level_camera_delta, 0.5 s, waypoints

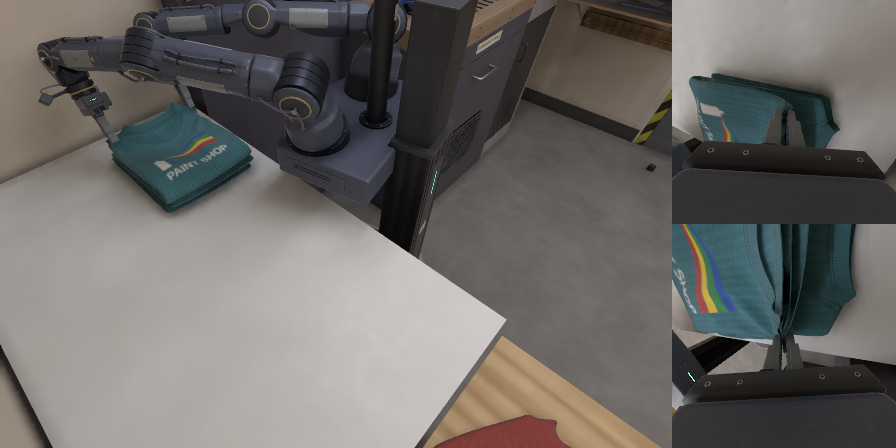R -447 652 1063, 30 91 -28, -66 41 63, 6. L -614 653 890, 31 91 -28, -66 42 63, 7. Base. Camera 756, 0 75 66, 100 0 0

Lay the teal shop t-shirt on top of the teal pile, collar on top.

R490526509506500506499 L490525510506500507499 B500500500
